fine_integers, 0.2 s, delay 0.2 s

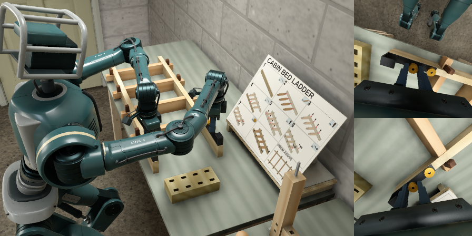R 575 -26 91, 1 0 -100, 47 88 0, 24. L 324 -24 91, 0 0 -100, -10 99 0, 24. Base. Camera 66 -1011 964, 28 75 -60, 94 -35 0
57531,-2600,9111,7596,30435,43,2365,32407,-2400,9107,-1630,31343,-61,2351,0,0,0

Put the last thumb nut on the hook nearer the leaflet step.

57539,-2618,8253,7596,30438,41,0,32440,-2405,8218,-1672,31358,-41,0,3,0,3
